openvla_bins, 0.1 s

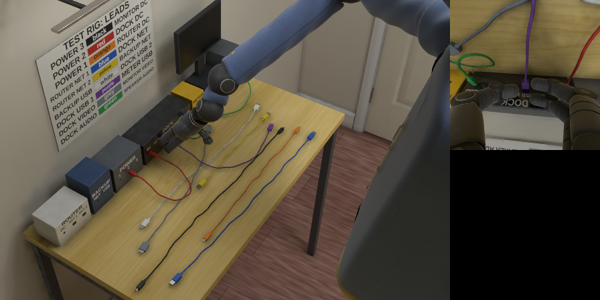R -168 -39 1936, -48 29 83, -59 59 -55, 19, tips 0 -22 159, 15 19 160, -15 20 160. Base. Camera 1370, 0 -72 -69

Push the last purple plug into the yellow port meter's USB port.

140 124 126 124 140 135 43 128 128 128 128 128 128 128 128 128 128 128 128
